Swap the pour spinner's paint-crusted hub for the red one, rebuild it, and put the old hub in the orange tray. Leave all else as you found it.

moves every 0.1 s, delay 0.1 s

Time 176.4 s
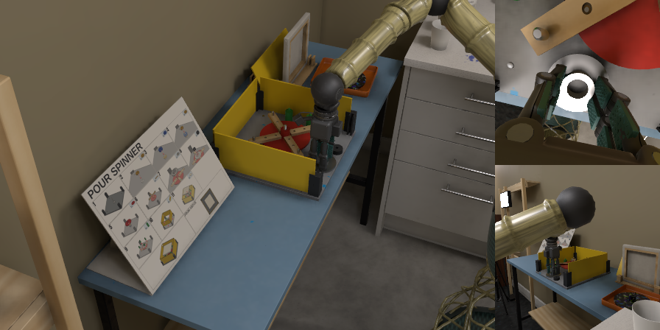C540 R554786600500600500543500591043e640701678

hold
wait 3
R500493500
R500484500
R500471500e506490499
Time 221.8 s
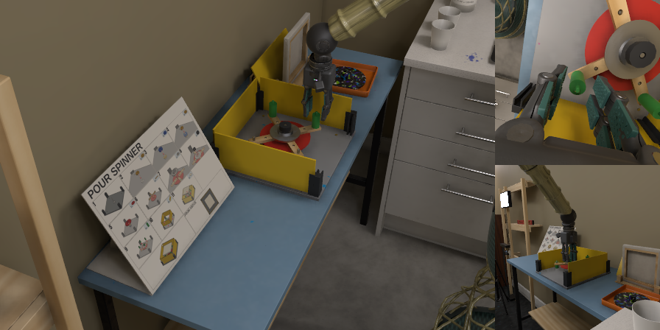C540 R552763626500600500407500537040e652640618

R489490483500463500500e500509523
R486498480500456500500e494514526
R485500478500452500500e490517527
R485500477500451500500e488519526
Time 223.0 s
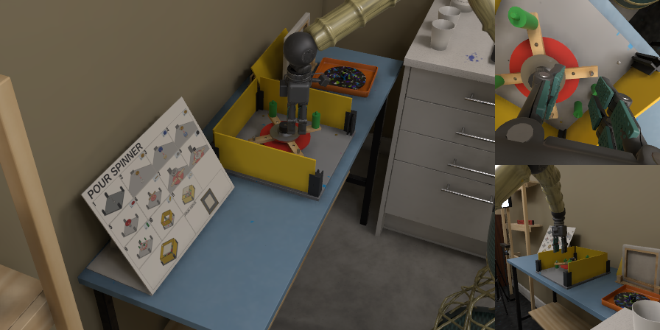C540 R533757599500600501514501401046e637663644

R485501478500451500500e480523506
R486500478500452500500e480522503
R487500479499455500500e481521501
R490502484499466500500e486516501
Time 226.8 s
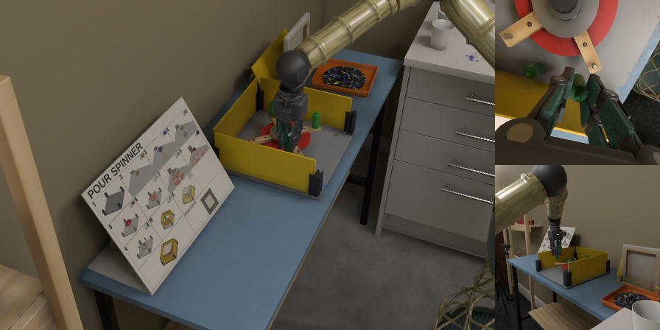C540 R531763592499600500591501459020e631675652

R511496507
hold
hold
hold
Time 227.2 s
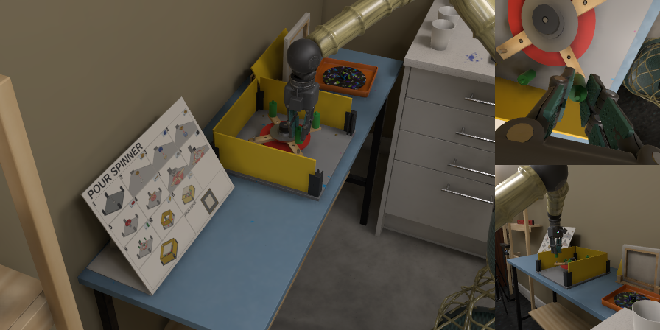C540 R537759596500600500591500459020e637673655

R500504499
R500509499
R499514499
R500517500
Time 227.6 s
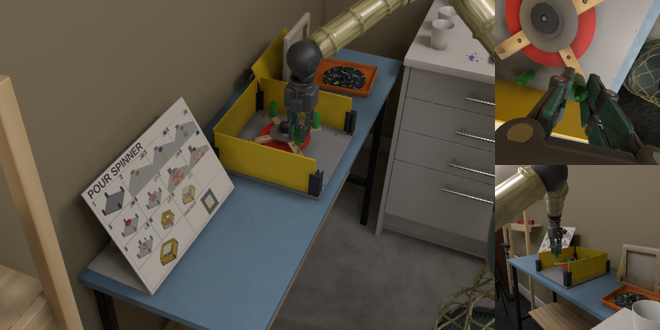C540 R537761596500600500591500459020e636674655

R500516500
R500512500e497507503
R500508500
R500505500
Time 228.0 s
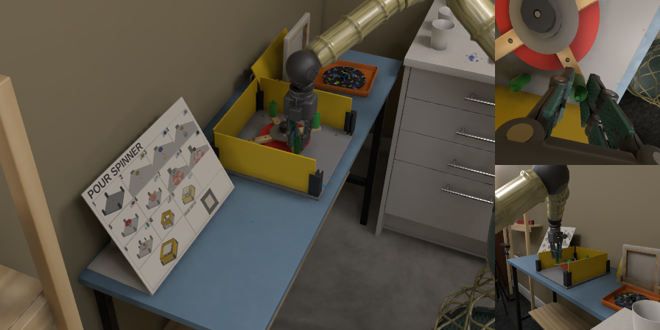C540 R536768596500600500591500459020e634677656

hold
hold
hold
R500500500500500500520
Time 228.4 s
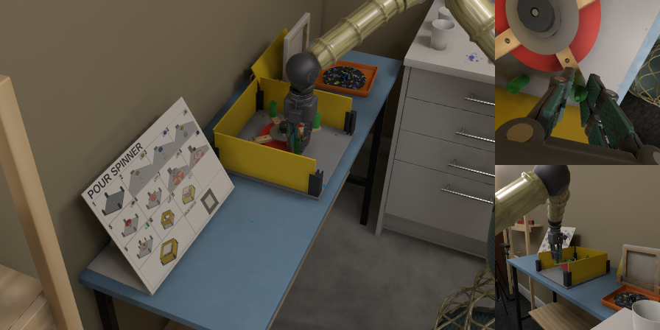C540 R536769596500600500591500459020e634677656

hold
hold
hold
hold
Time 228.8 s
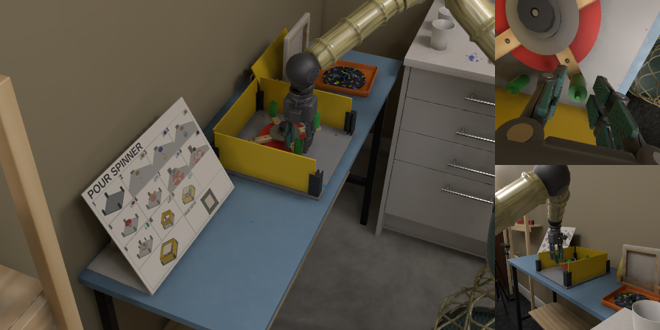C540 R536769596500600500591500459040e634677656

hold
R500493499
R500486499
R501478499
R499475500
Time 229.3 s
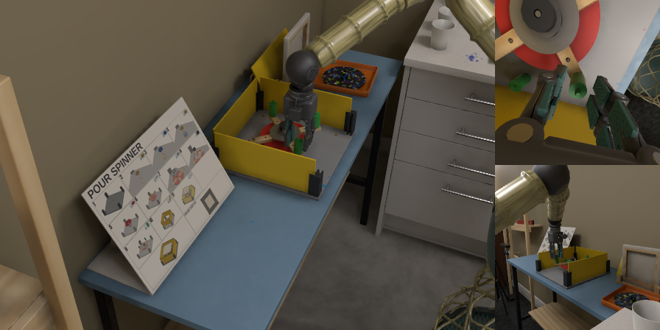C540 R536766596500600500591500459040e635676655

R490481499e497498496
R479491499500500500506e487505492
R463498498e475511484
R452502497e467516478
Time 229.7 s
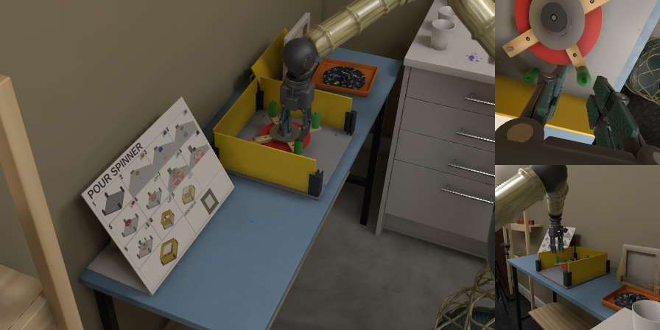C540 R532758595500600500591500459041e634674653

R449511496e463520476
R454520497e466523478
R469522499e476520486
R485519499
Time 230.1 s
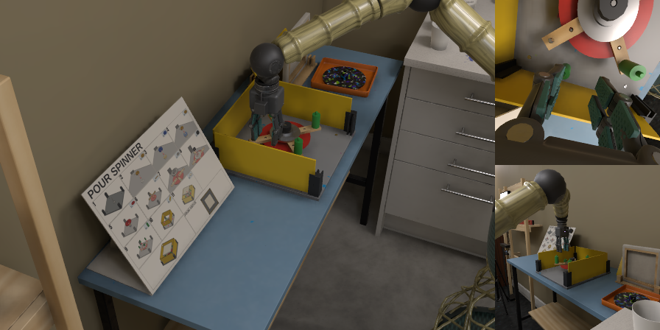C540 R512762595500600500591500459046e619683644

R495511500
hold
hold
hold
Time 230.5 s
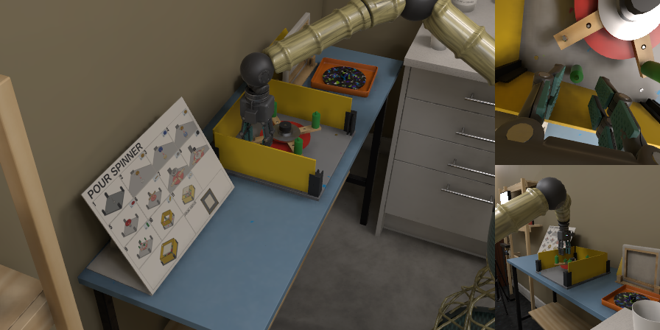C540 R508768595500600500591500459046e615686642

hold
R499505500500500500492
R499511500
R499519500
R500524500
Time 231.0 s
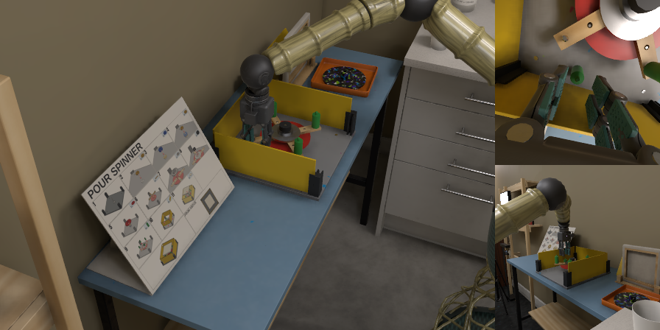C540 R507770595500600500591500459038e615687642

R500524500
R500521500e496511504
R501515500
R500509500
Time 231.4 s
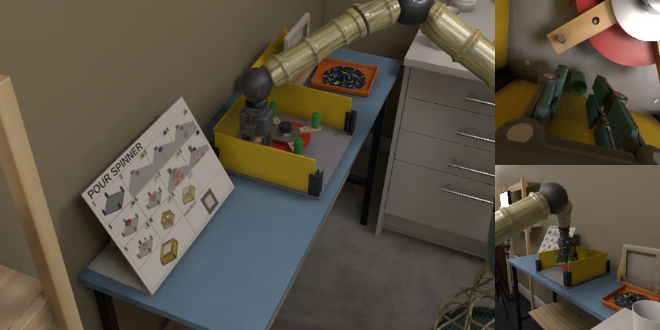C540 R507780595500600500591500459038e613691643

hold
R500500499
R501499500500500500462
hold
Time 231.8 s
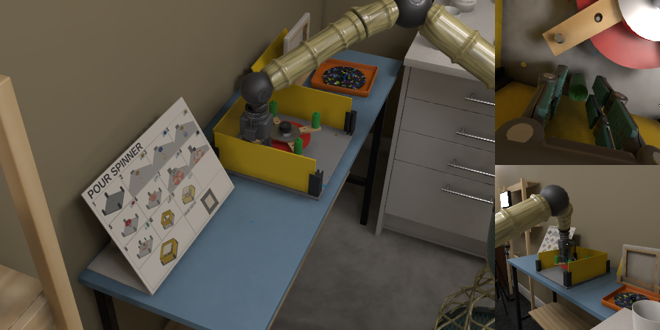C540 R507782595500600500591500459038e612692643

R500500500
hold
hold
hold
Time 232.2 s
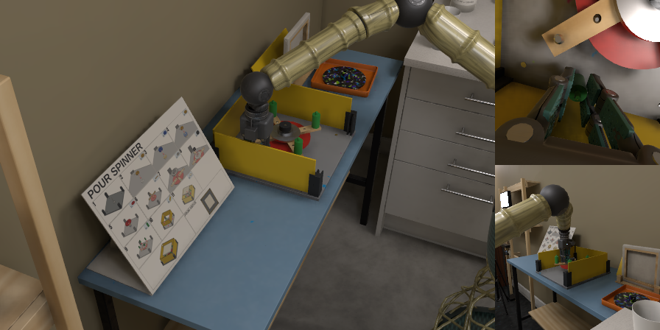C540 R507782595500600500591500459020e612692643

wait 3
R500501500
hold
hold
R500493500
R500483500
R500470503
R499462509e509487501
R497460522e511490507
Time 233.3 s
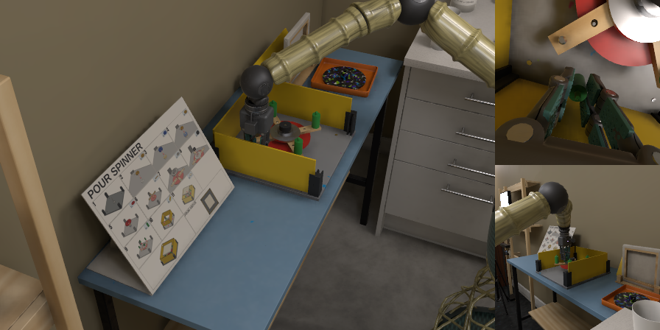C540 R507776596500600500591500459020e614689643

R496465533e511494510
R496476533e509497510
R496487525e505500507
R498495512
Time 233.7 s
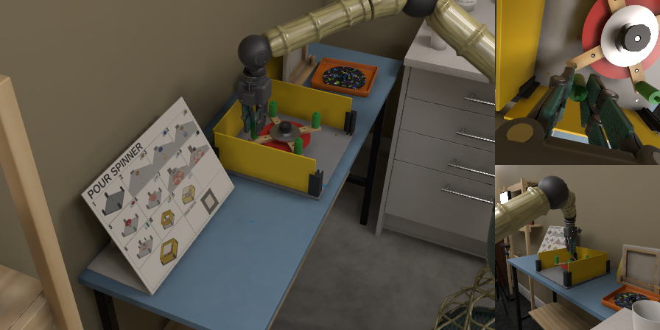C540 R506761608500600499591500459020e618686646

R499499503
hold
hold
R500504500
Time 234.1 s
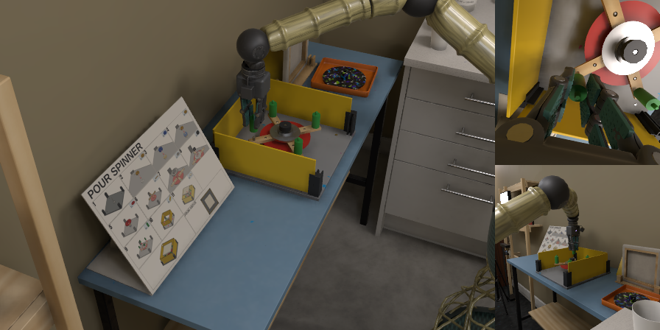C540 R505760611500600500591500459020e618686647

R501508500
R501513500
R500516500
R500515500
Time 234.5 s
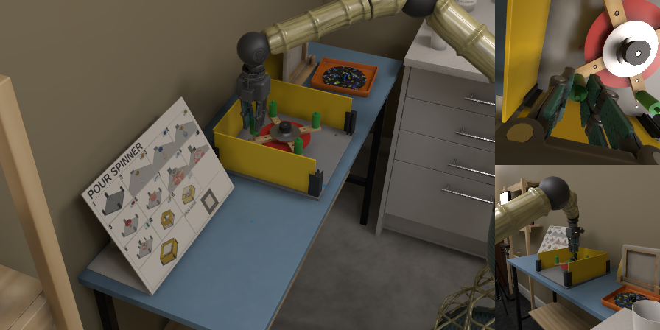C540 R506763611500600500591500459020e618687647

R500513499
R500508499
R500505500
hold
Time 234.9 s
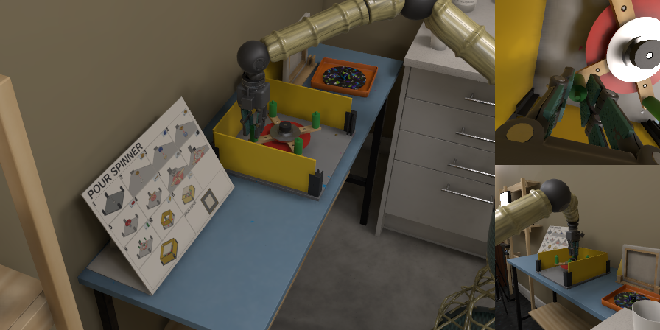C540 R505769611500600500591500459020e617689648

hold
hold
hold
R500500499500500500520
hold
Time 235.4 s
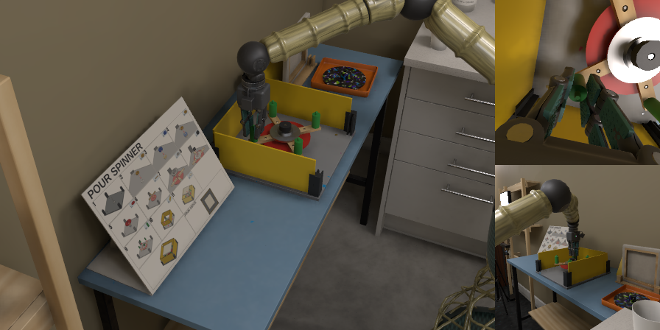C540 R505769611500600500591500459022e617689648

hold
hold
hold
hold
R500492500
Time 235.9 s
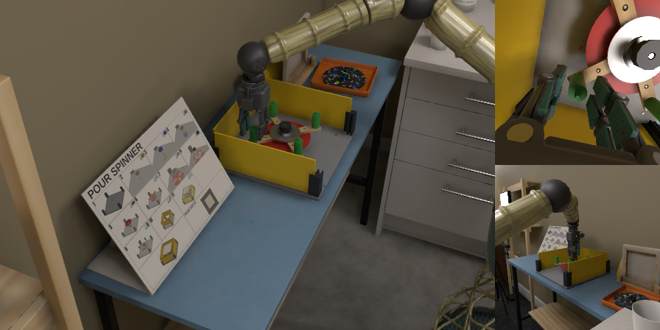C540 R505769611500600500591500459040e617689648

R501483501e504496501
R502470503e506492501
R503462508e510488501
R507456522e516485507
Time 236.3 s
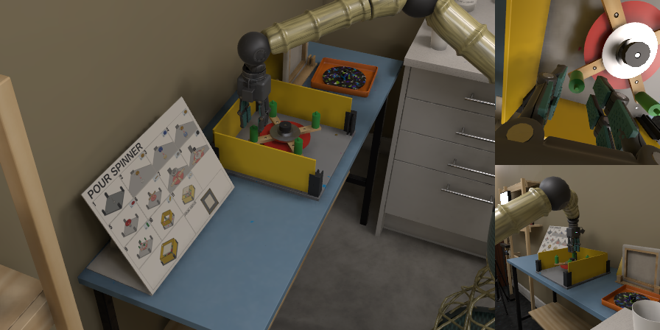C540 R506760612500600500591500459040e619687648

R512456536e522486514
R516457547e525487518
R517460552e526490519
R518468553e525494520
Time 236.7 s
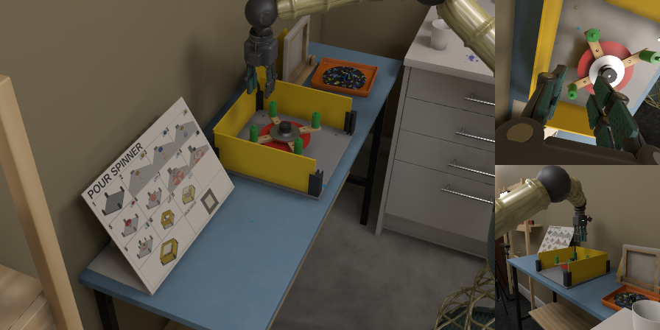C540 R512741629499600500591500459040e628681653

R518479553500500500512e523498521
R518490554e522502523
R517497554e520505522
R517500554e519506521
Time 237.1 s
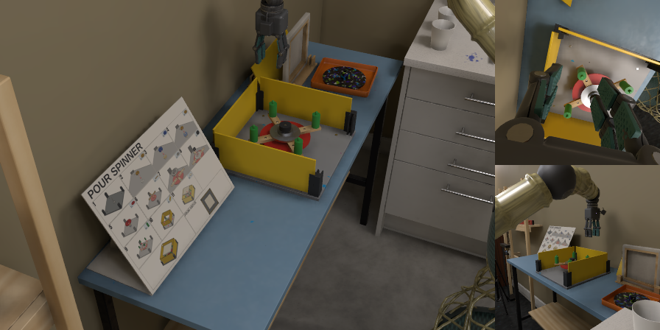C540 R520733652499600499591501459052e638680663

R518500554e519506520
R518499553e518507519
R518500553e516508518
R518500553e515508516
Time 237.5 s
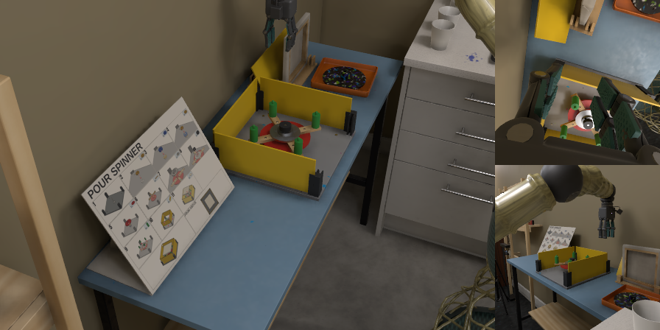C540 R528733676499600499591500459052e647683672

R518500553e514508514
R518499553e512509513
R517499553e510509512
R517499552e508509511
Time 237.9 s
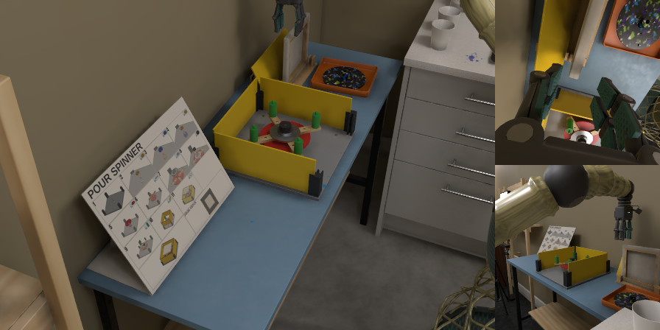C540 R536734702499600499591500459052e654688680

R516499549e506509509
R513500538e504507506
R509500526e502505504
R504499512
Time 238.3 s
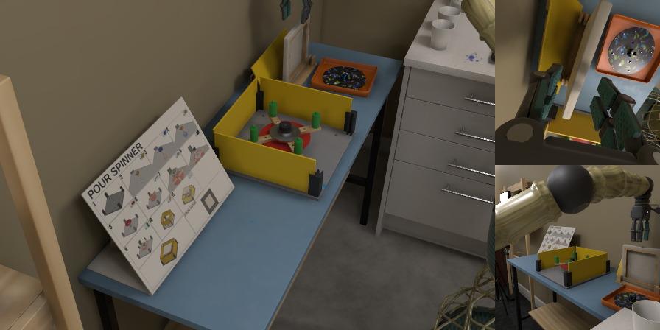C540 R542734719499600499591500459052e656691682

R501499502
hold
hold
hold
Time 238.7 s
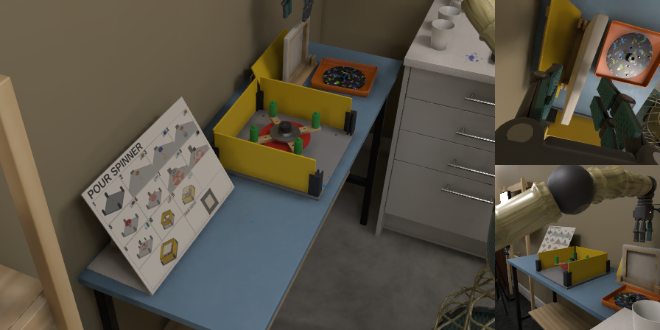C540 R543734721499600500591500459052e656691683

hold
R499498498
hold
hold
hold
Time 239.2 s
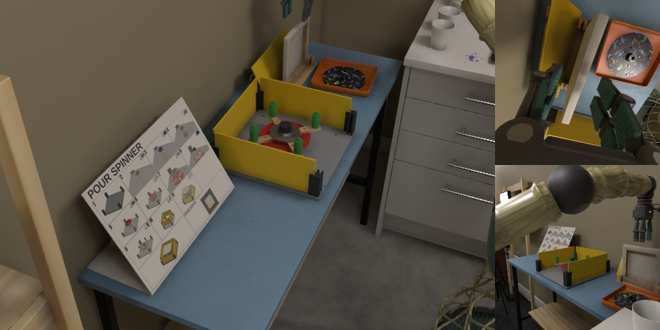C540 R542733720500600500591500459052e656691683

R502507497500501500488
R503515496
R503523497
R501527498
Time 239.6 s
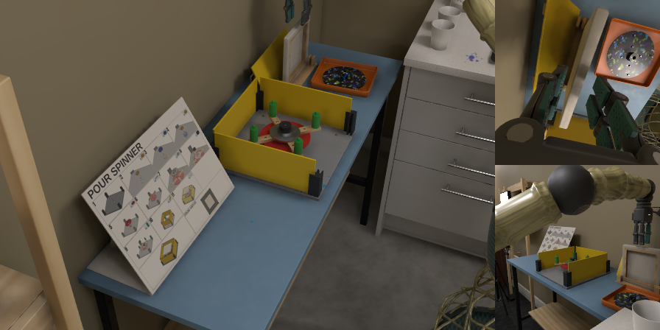C540 R543738719500600500591500458041e657692684

R500523498
R500513499
R501505499
hold
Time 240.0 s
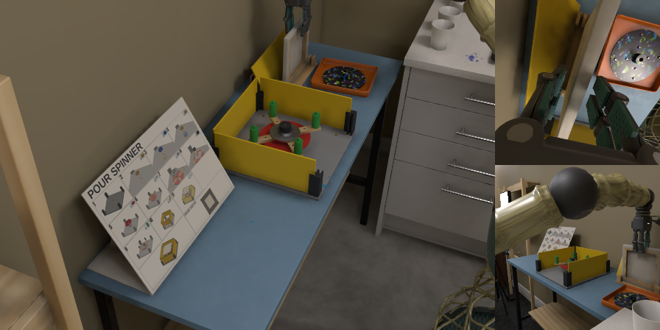C540 R543747719500600500591500458041e659694686

hold
R499499499500500500460
hold
hold
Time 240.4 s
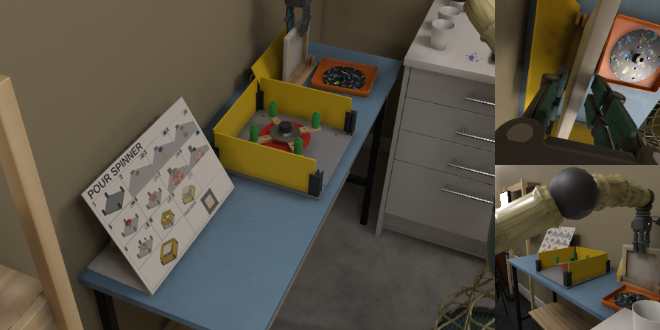C540 R543747719500600500591500458024e659694686

hold
hold
hold
R500491499
R500481499e500497497
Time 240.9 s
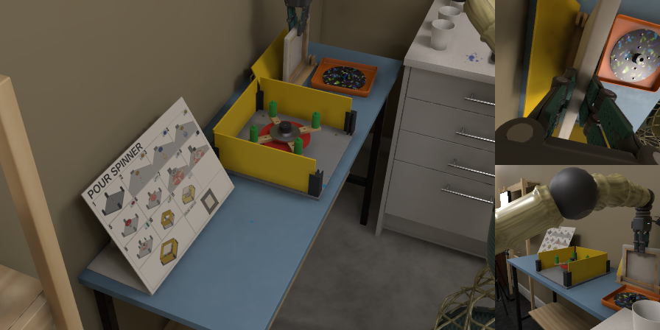C540 R543746719500600500591500458017e659694686

R501468498e498493495
R501459497e497487491
R499454491501500502500e499482490
R498454482502500504500e505480490
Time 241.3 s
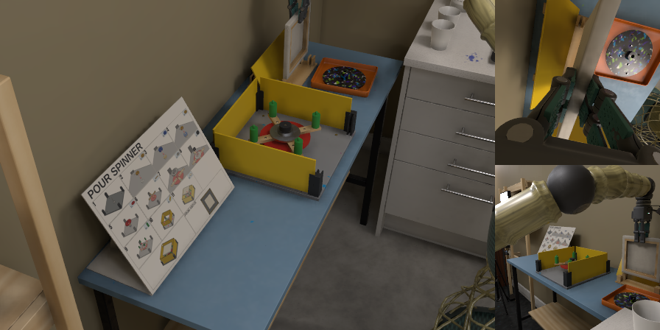C540 R543732719499600500591501458017e658691684

R497456465504500506500e514477492
R496459450505500508500e521475494
R495470442504500510500e525478497
R494483440504500511500e524483499
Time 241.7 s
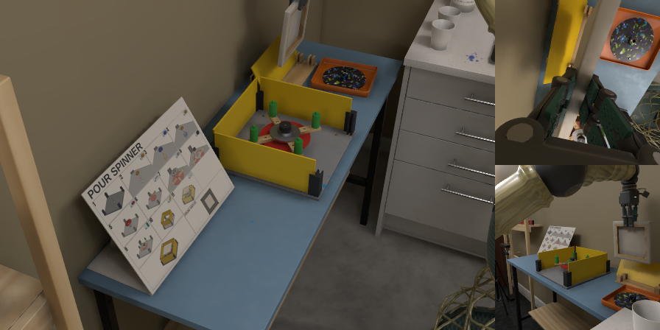C540 R541713699487599507590515458017e666679680

R494494441504500511500e522486499
R494498442504500511500e518488498
R494499441504500511500e514488496
R494499440504500511500e510487493
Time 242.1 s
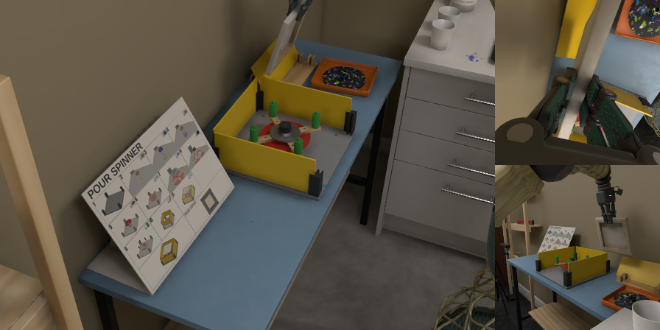C540 R539712677472595513586531460017e672674679

R494501440505499511500e507486491
R495504441505499512500e506486490
R499512446506500515500e510487493
R503521452508500518500e513489496
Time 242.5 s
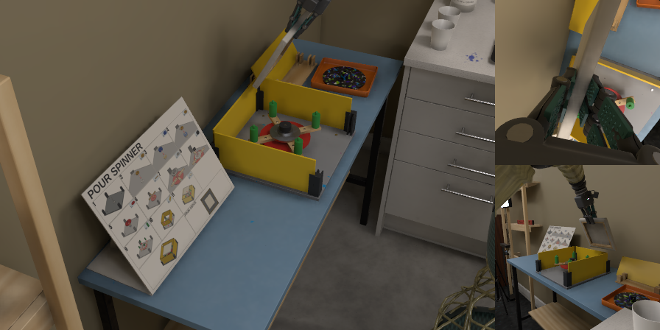C540 R536714649453585522577552464017e677666674

R508529461510500521500e515491497
R511535465510500522500e513487492
R512535468510500522500
R512532470510500521500
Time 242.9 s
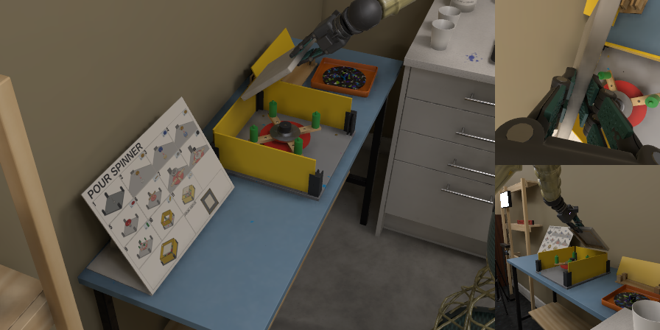C540 R540726635432565533559576472017e682662672

R512532471509500520500e482506499
R511532471509500520500e470509497
R511532470510500521500e458509490
R512533467511500523500
